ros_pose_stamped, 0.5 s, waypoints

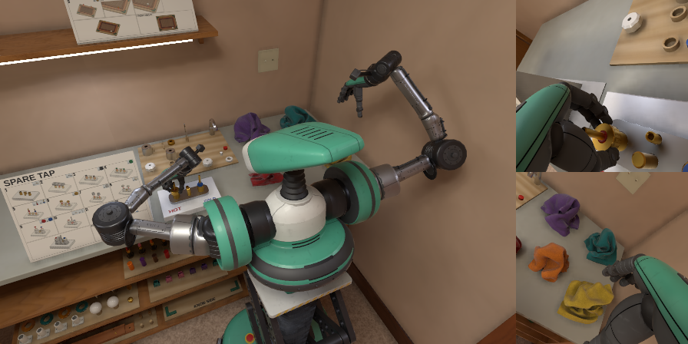R 331 -372 387, 0 0 -100, 100 0 0, 96, tips 15 -12 123, 21 106 124, 4 106 125, -13 107 122, -28 104 102. L 480 291 83, -4 5 -100, -69 -73 -1, 27, tips 16 -24 124, 24 -65 125, 7 -67 125, -10 -43 56, -22 -42 50. Base. Camera -438 319 920, 69 -30 -66, -39 -92 0
right_pose: {position: {x: 0.3306, y: -0.3721, z: 0.3875}, orientation: {x: 0.707, y: 0.707, z: -0.001, w: 0.001}}
right_gripper: {position: 0.0960}
right_thumb: {thumb_x: 0.0150, thumb_y: -0.0121, thumb_z: 0.1231}
right_index: {index_x: 0.0211, index_y: 0.1057, index_z: 0.1242}
right_middle: {middle_x: 0.0040, middle_y: 0.1063, middle_z: 0.1253}
right_ring: {ring_x: -0.0125, ring_y: 0.1067, ring_z: 0.1216}
right_little: {little_x: -0.0282, little_y: 0.1044, little_z: 0.1022}
left_pose: {position: {x: 0.4797, y: 0.2909, z: 0.0828}, orientation: {x: -0.929, y: 0.369, z: 0.027, w: 0.014}}
left_gripper: {position: 0.0272}
left_thumb: {thumb_x: 0.0157, thumb_y: -0.0236, thumb_z: 0.1243}
left_index: {index_x: 0.0242, index_y: -0.0647, index_z: 0.1250}
left_middle: {middle_x: 0.0069, middle_y: -0.0669, middle_z: 0.1253}
left_ring: {ring_x: -0.0104, ring_y: -0.0432, ring_z: 0.0556}
left_little: {little_x: -0.0219, little_y: -0.0419, little_z: 0.0505}
base: {forward: 0.0000, left: 0.0000, turn_left: 0.000}

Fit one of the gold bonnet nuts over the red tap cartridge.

right_pose: {position: {x: 0.3309, y: -0.3714, z: 0.3877}, orientation: {x: 0.707, y: 0.707, z: -0.001, w: 0.001}}
right_thumb: {thumb_x: 0.0149, thumb_y: -0.0120, thumb_z: 0.1231}
left_pose: {position: {x: 0.4792, y: 0.2886, z: 0.0803}, orientation: {x: -0.661, y: 0.750, z: 0.020, w: 0.023}}
left_gripper: {position: 0.0125}
left_thumb: {thumb_x: 0.0185, thumb_y: -0.0538, thumb_z: 0.1142}
left_index: {index_x: 0.0219, index_y: -0.0502, index_z: 0.1203}
left_middle: {middle_x: 0.0056, middle_y: -0.0528, middle_z: 0.1193}
left_ring: {ring_x: -0.0101, ring_y: -0.0426, ring_z: 0.0556}
left_little: {little_x: -0.0215, little_y: -0.0419, little_z: 0.0504}
base: {forward: -0.0001, left: 0.0000, turn_left: 0.000}
